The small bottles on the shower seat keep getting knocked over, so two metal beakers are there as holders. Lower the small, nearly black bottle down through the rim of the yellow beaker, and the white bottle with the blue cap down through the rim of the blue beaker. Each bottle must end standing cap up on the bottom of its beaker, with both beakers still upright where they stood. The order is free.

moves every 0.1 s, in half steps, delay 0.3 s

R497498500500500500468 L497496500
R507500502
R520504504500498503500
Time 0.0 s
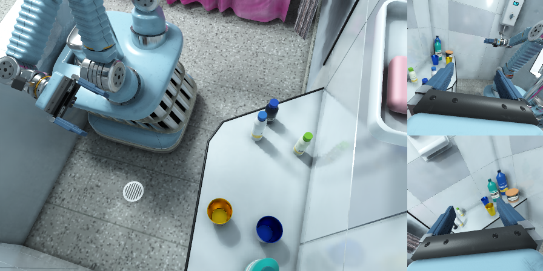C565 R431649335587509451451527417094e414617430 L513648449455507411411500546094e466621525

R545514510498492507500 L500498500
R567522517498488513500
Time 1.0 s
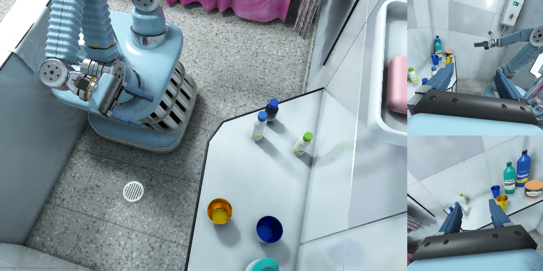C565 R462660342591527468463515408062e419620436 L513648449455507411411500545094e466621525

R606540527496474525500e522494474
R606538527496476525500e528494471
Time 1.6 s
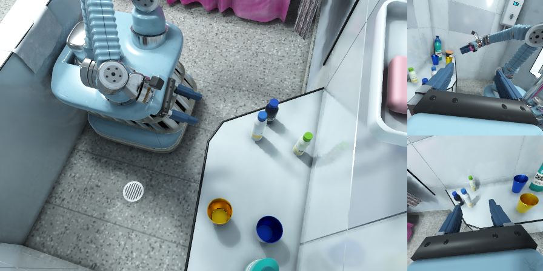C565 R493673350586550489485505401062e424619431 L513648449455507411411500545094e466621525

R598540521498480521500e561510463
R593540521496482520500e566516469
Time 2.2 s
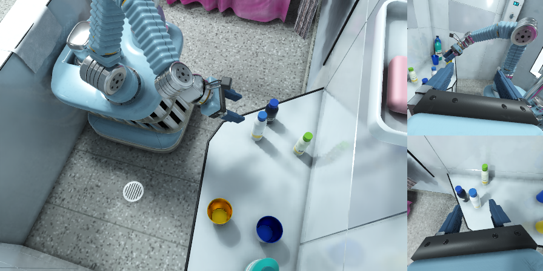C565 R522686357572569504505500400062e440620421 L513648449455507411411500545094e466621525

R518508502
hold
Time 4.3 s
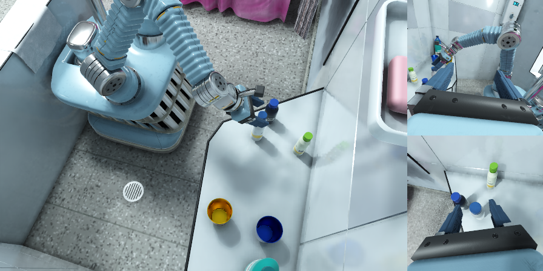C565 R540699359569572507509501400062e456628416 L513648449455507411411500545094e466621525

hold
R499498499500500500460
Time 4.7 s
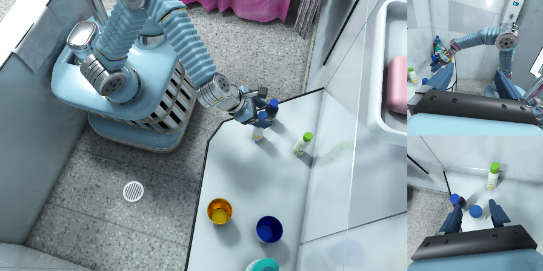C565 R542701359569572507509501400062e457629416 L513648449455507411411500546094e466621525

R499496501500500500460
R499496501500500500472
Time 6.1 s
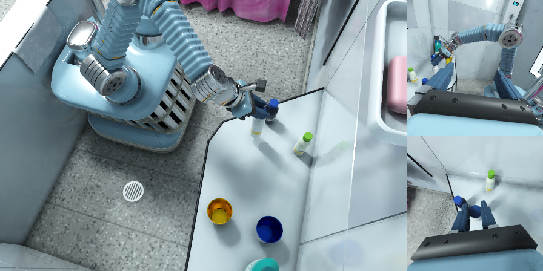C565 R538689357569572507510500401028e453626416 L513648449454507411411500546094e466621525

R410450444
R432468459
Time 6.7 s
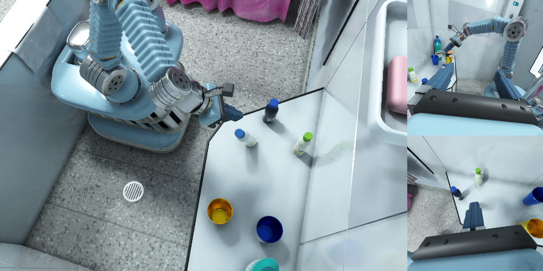C565 R517674344569572507511500401000e440619410 L513648449455507411411500546094e466621525

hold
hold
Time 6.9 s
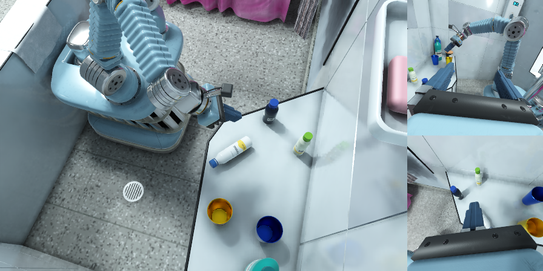C565 R517674344569572507511500401000e440619409 L513648449455507411411500546094e466621525

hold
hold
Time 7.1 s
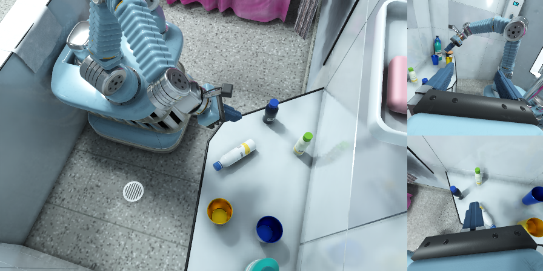C565 R517674344569572507511500401000e440619409 L513648449455507411411500546094e466621525

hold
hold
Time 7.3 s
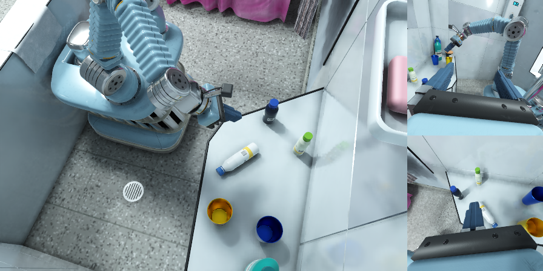C565 R517674344569572507511500401000e440619409 L513648449455507411411500546094e466621525

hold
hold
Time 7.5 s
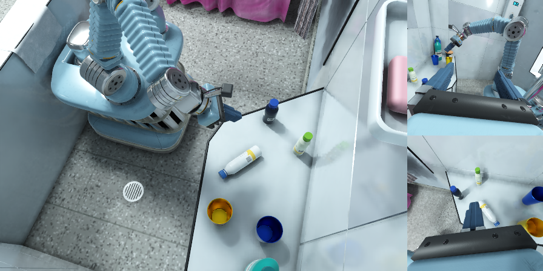C565 R517674344569572507511500401000e440619409 L513648449455507411411500546094e466621525

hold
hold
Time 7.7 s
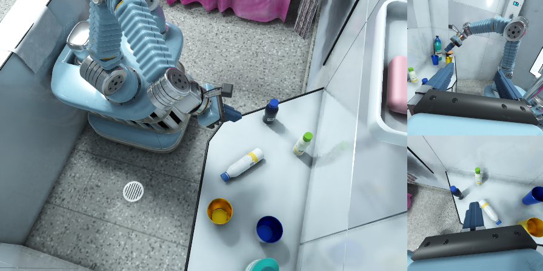C565 R517674344569572507511500401000e440619409 L513648449455507411411500546094e466621525

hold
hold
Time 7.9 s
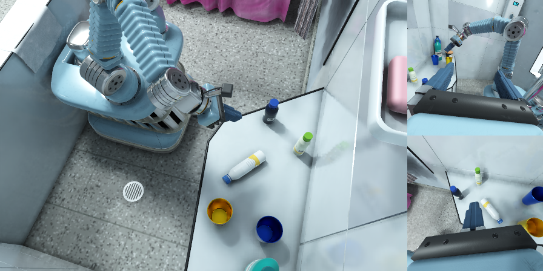C565 R517674344569572507511500401000e440619409 L513648449455507411411500546094e466621525

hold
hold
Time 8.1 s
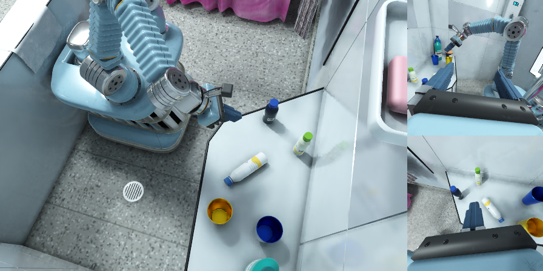C565 R517674344569572507511500401000e440619409 L513648449455507411411500546094e466621525

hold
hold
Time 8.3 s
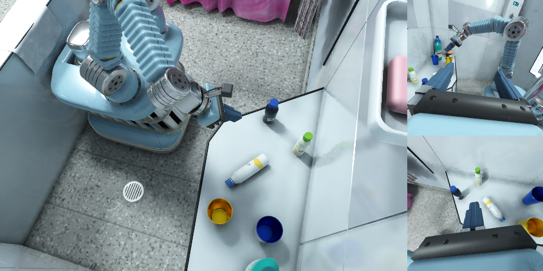C565 R517674344569572507511500401000e440619409 L513648449455507411411500546094e466621525

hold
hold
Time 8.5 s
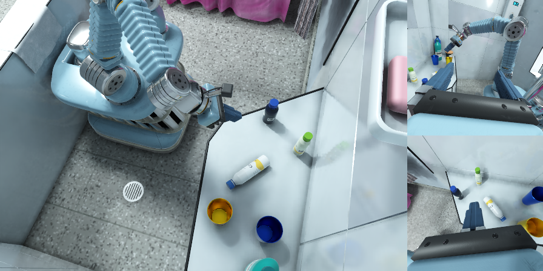C565 R517674344569572507511500401000e440619409 L513648449455507411411500546094e466621525

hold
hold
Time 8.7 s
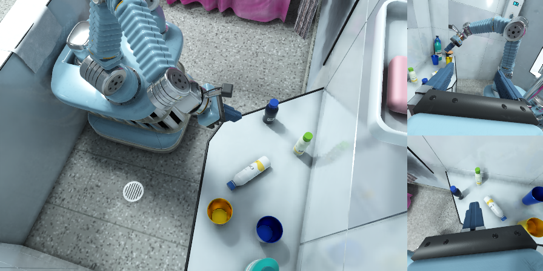C565 R517674344569572507511500401000e440619409 L513648449455507411411500546094e466621525

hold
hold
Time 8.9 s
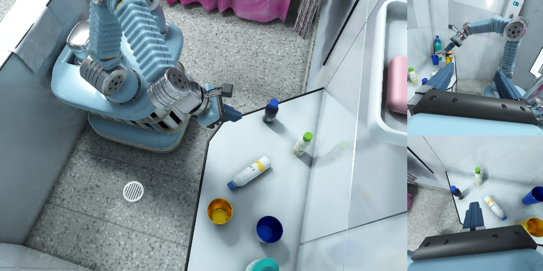C565 R517674344569572507511500401000e440619409 L513648449455507411411500546094e466621525

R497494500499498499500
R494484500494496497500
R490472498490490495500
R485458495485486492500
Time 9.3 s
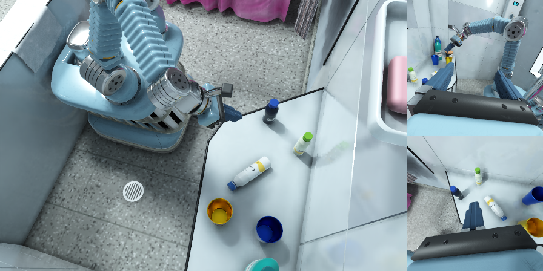C565 R517674344569572507511500401000e440619409 L513648449455507411411500546094e466621525

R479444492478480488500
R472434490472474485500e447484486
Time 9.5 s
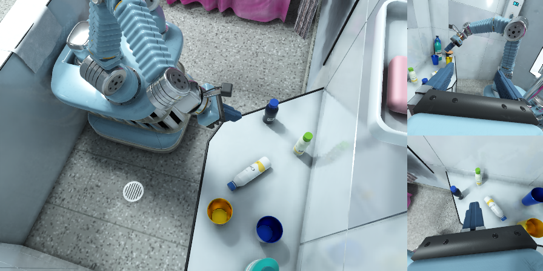C565 R517673344569572507512498401000e439619409 L513648449455507411411500546094e466621525

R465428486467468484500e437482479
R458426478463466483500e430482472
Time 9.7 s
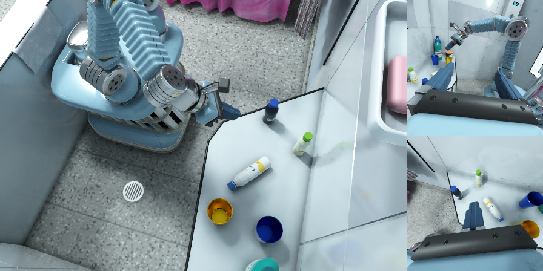C565 R516670343571571507517493402000e437618409 L513648449455507411411500546094e466621525

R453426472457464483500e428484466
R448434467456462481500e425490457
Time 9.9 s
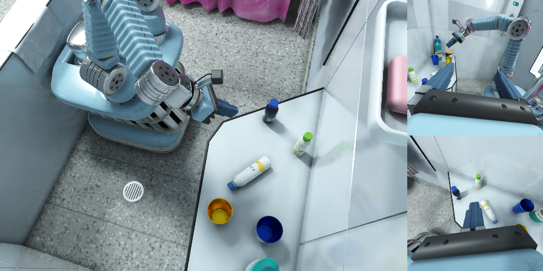C565 R513664343573568507524484404000e432616409 L513648449454507411411500546094e466621525

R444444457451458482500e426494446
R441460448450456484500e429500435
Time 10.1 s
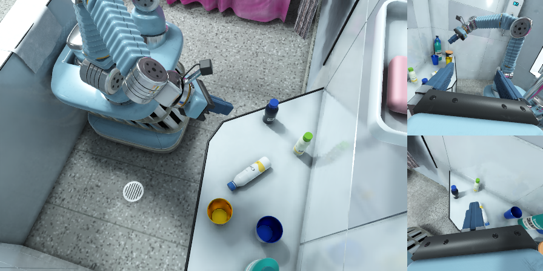C565 R510657341576564507533470410000e426614406 L513648449454507411411500546094e466621525

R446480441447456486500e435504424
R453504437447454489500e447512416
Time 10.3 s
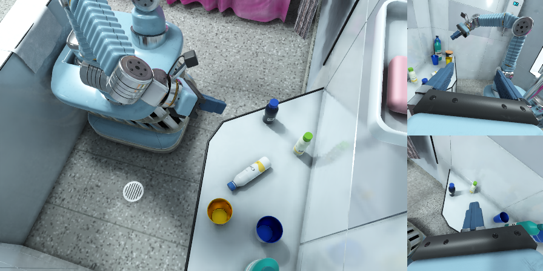C565 R505650338579561507541455421000e419613403 L513648449454507411411500546094e466621525

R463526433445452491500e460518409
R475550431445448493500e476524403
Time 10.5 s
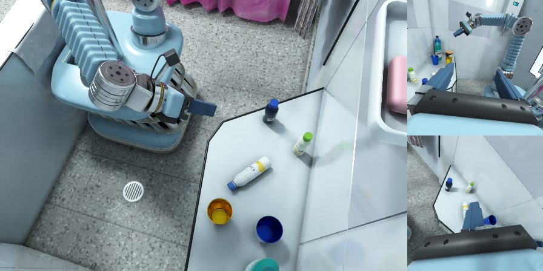C565 R498646331582557509551437441000e408613393 L513648449454507411411500546094e466621525

R487570436443444498500e494528402
R500590443443442503500
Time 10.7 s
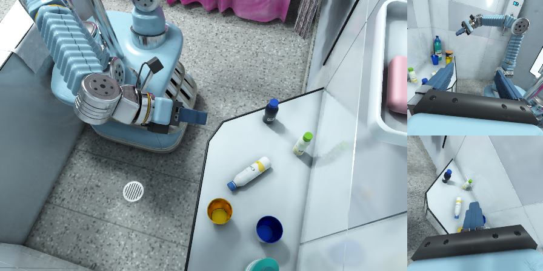C565 R495646327582556511555429456000e406614389 L513648449454507411411500546094e466621525

R511604452443440506500
R521614461443436509500e547536421
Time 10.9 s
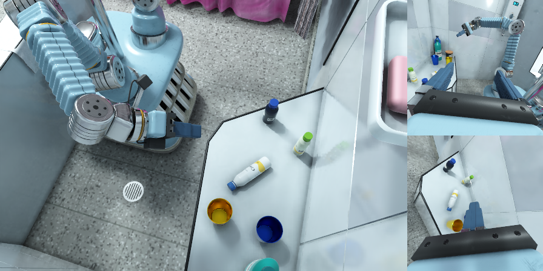C565 R492650320581556515558421480000e403616380 L513648449455507411411500546094e466621525

R529620473443430512500e565536432
R537622487443424514500e583536446
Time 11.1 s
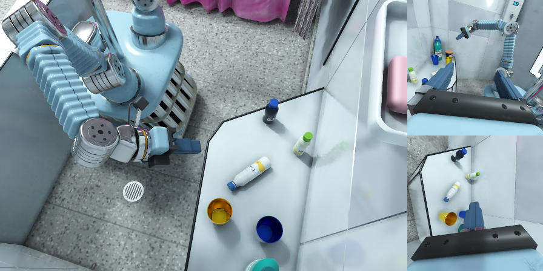C565 R492659314578560519560420506000e404619371 L513648449455507411411500545094e466621525

R538622495443420517500e590534459
R535606503447422519500e590530477
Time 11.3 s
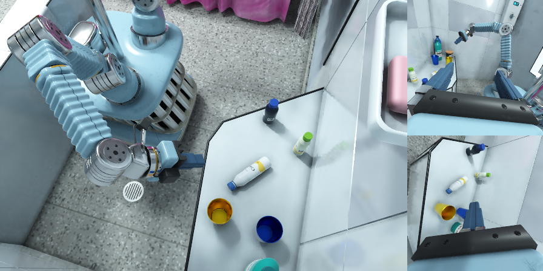C565 R493670310572566523558425532000e407623363 L513648449455507411411500545094e466621525

R534590507450422519500e591526493
R532578508452422519500e592524505
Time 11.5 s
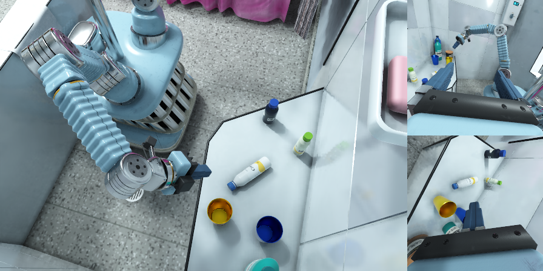C565 R497682308562573527549436559000e415626357 L513648449455507411411500545094e466621525

R528562510457426518500e586520516
R526550511460428518500e580518525
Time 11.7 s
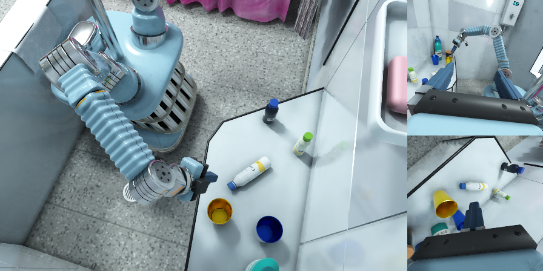C565 R500693308550582528534451581000e424629354 L513648449455507411411500545094e466621525

R525534510462434518500e572516529
R524524508467440517500e565514533
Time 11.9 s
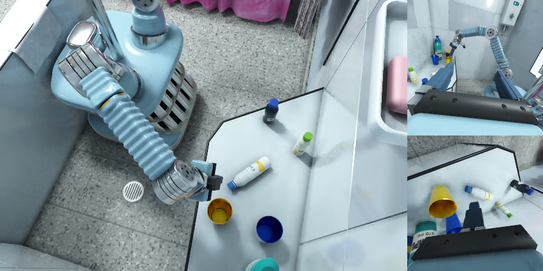C565 R504701309538589526513467593000e433632354 L513648449455507411411500545094e466621525

R520512507471448516500e557510532
R517506506475454515500e547508530
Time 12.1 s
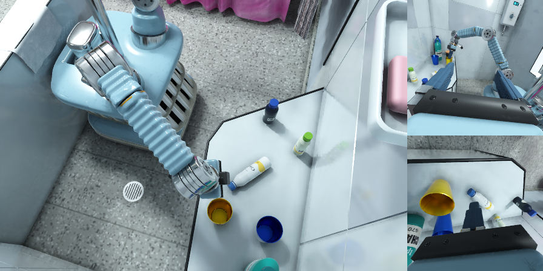C565 R506707310526594522491480598000e440633357 L513648449455507411411500545094e466621525

R514500506481464512500e537508526
R510498505487474509500e527508521
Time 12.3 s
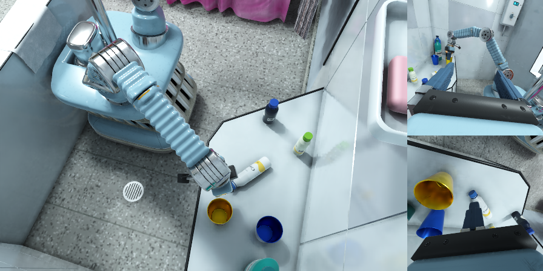C565 R509710310517597515472490595000e447635360 L513648449455507411411500546094e466621525

R506498503491484505500
R503496500494490503500
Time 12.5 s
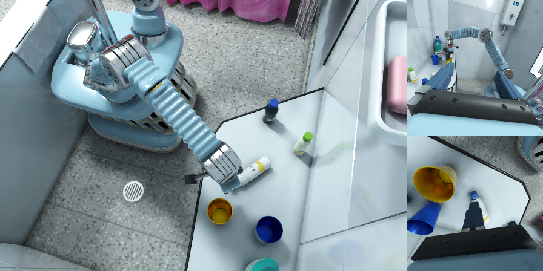C565 R511711311510599509457496590000e451635363 L513648449455507411411500546094e466621525

hold
hold
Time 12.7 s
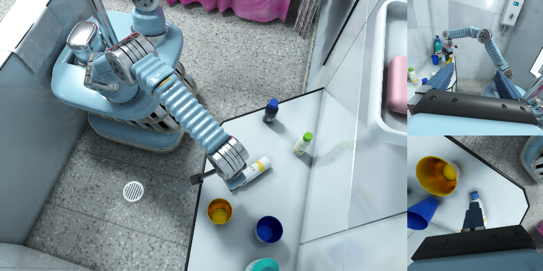C565 R512711311506600505448499586000e454636365 L513648449455507411411500546094e466621525

hold
R499504501500502500540
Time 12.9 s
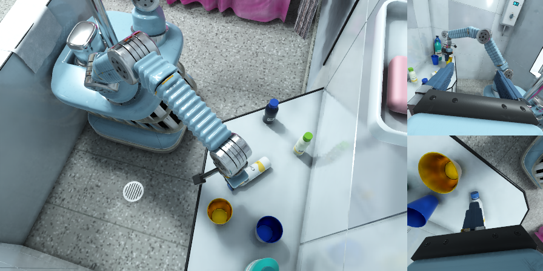C565 R512711311505600503445500584000e454636366 L513648449455507411411500546094e466621525

R499514501500502500540
R501528501500500500540
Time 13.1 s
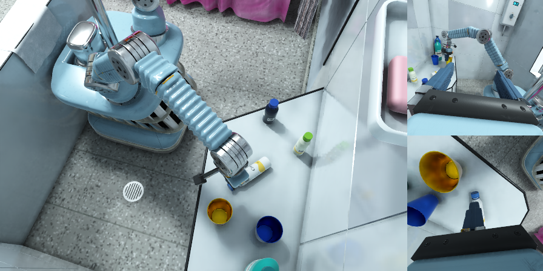C565 R512711311505600503445500583000e455636366 L513648449455507411411500546094e466621525

R503540500500500500540
R503550500
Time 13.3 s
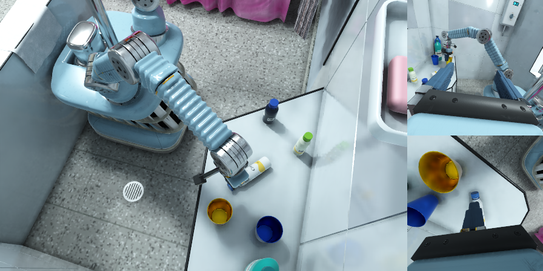C565 R512712311504600503445500584006e455636366 L513648449455507411411500546094e466621525

R503556500
R503558500
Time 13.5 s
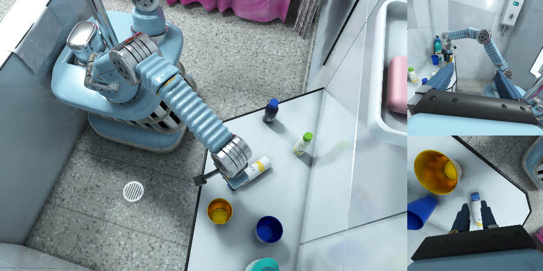C565 R513715311504600503445500584035e455637365 L513648449455507411411500546094e466621525

R501556501
R501548501
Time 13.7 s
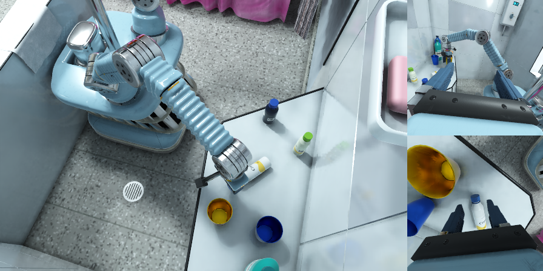C565 R513720311504600503445500584054e457638365 L513648449455507411411500546094e466621525

R500542503
R501534501
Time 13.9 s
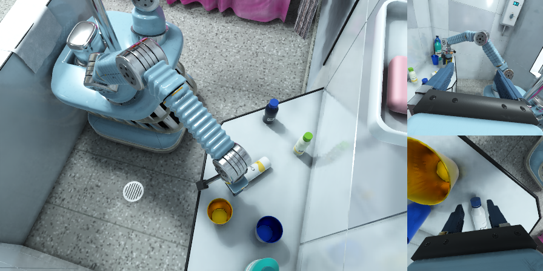C565 R513726311504600503445500584054e458640364 L513648449455507411411500546094e466621525

R501526501
R501518501
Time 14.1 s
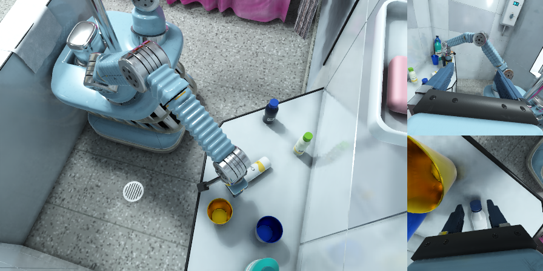C565 R514731312504600503445500584054e459641363 L513648449455507411411500546094e466621525

R500510503
R499502501
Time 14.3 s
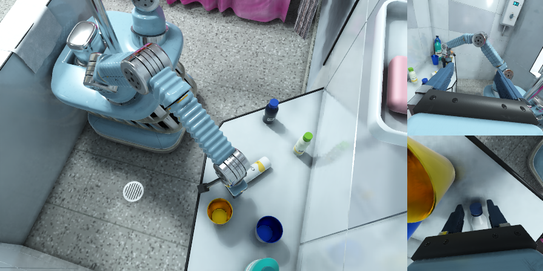C565 R514735312504600503445500584054e460643363 L513648449455507411411500546094e466621525

hold
hold
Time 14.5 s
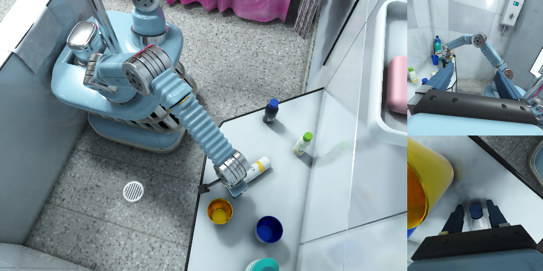C565 R514737312504600503445500584054e461644362 L513648449455507411411500546094e466621525

R500498500500500500460
R500498500500500500460
R500498500500500500460
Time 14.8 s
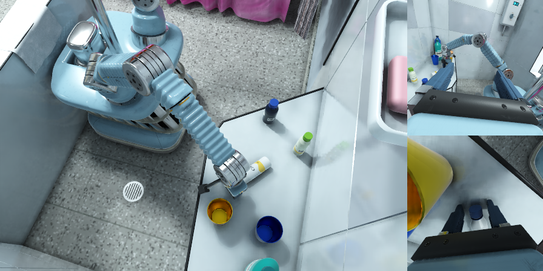C565 R514737312504600503445500584054e461644362 L513648449455507411411500546094e466621525

R499496501500500500465
hold
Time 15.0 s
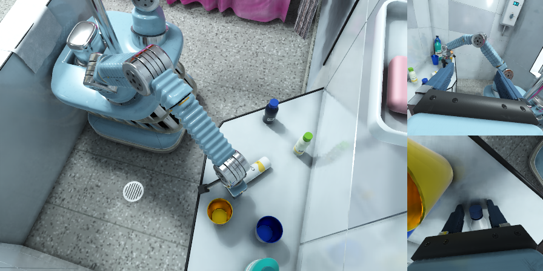C565 R514737312504600503445500584049e461644362 L513648449455507411411500546094e466621525

hold
hold
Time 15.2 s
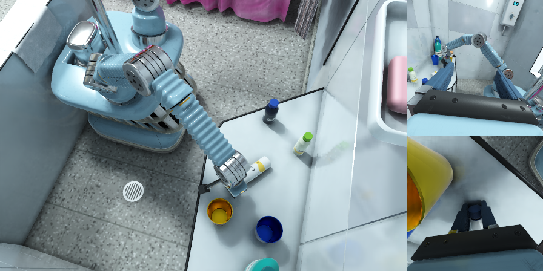C565 R514737312504600503445500584027e461644362 L513648449455507411411500546094e466621525

hold
R500484500e504498504
R499470499e500494508
R502454496494496500500
